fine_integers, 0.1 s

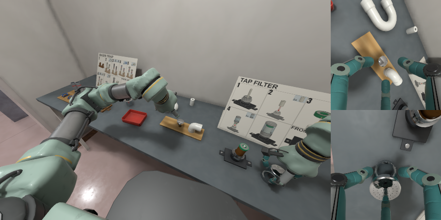R 373 -338 50, 0 -1 -100, 86 -51 0, 52, tips 0 -35 146, 29 17 146, -30 17 146. L 509 98 168, 60 -15 -79, 76 -20 61, 51, tips 0 33 147, 29 -17 146, -29 -17 146. Base. Head 15 40. Camera 108 21 502, 74 20 -64, 26 -97 0
37273,-33773,5013,27198,15586,-34,5237,0,-3480,14624,2902,1696,14633,-2971,1683,14606,50944,9758,16829,20283,15769,5475,5131,0,3346,14674,2934,-1663,14638,-2912,-1712,14637,0,0,0,2603,6970

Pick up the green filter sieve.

37245,-33680,9458,27392,15224,89,5733,0,-3645,14621,3194,1871,14627,-3183,1756,14601,50933,9740,16846,20277,15767,5471,5154,0,3368,14680,2970,-1673,14646,-2990,-1656,14646,26,6,2,2598,6971
